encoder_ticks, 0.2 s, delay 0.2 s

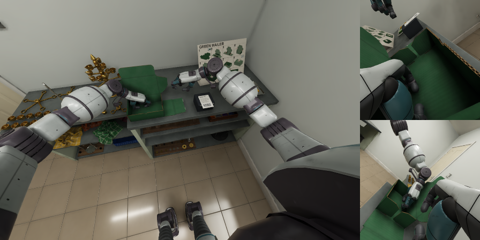R joints 48 38 -28 91 96 -63 -70, 726 -157 162, 27 38 -88, 8 91 41, 18, tips 24 31 133, 26 85 135, 8 54 93. L joints 73 33 -75 68 100 -54 -71, 776 115 -1, 11 -1 -99, -4 100 -1, 16, tips 23 -33 130, 26 -83 131, 9 -54 92. Torso joints 530. Base. Camera 141 -19 694, 54 -13 -83, -24 -97 0
2589,2481,1731,3082,3144,1329,1253,18,24,31,133,26,85,135,8,54,93,2883,2424,1199,2817,3189,1433,1241,16,23,-33,130,26,-83,131,9,-54,92,530,0,0,2048

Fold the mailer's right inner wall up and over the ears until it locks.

2546,2463,1764,3015,3198,1326,1144,19,24,31,133,26,85,135,8,54,92,2877,2419,1198,2804,3188,1438,1228,22,24,-29,133,25,-87,135,9,-54,91,528,0,0,2048
